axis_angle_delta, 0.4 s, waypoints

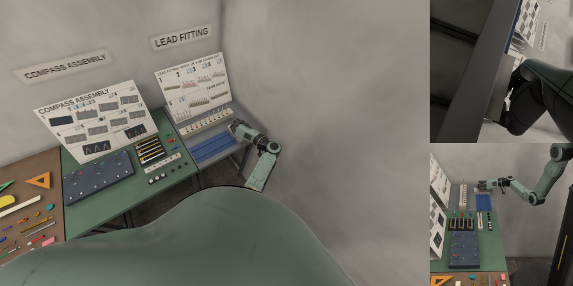R 721 27 840, 93 28 -24, -24 95 19, 0, tips 22 43 128, 24 70 130, 8 52 90, -13 49 80. Base. Head 14 56. Camera 99 18 1531, 54 14 -83, 25 -97 0

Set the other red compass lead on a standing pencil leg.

position: 0.0 0.1 -0.7; rotation: -0.61 0.72 -0.33 0.2; gripper: 0.0; thumb: 0.0 0.0 0.0; index: 0.0 0.0 0.0; middle: 0.0 0.0 0.0; ring: 0.0 0.0 0.0
base: 0.0 0.0 0.0
